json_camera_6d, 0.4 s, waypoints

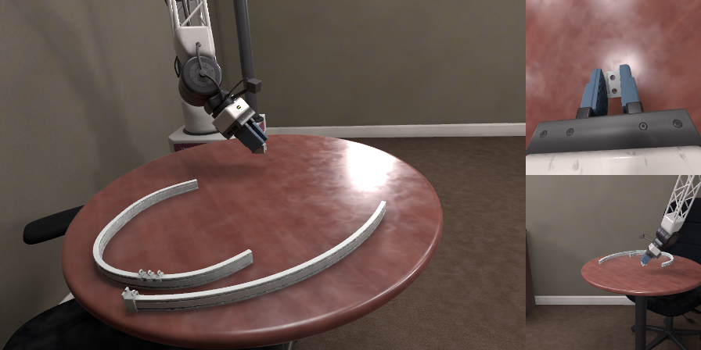R -13 -78 831, 70 71 13, -29 45 -85, 19. Camera 1134, -10 -90 -43
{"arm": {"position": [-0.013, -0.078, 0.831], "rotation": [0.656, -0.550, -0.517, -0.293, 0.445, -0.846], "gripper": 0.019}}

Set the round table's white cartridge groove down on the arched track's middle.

{"arm": {"position": [-0.122, -0.022, 0.719], "rotation": [0.561, -0.388, -0.731, -0.604, 0.412, -0.682], "gripper": 0.013}}
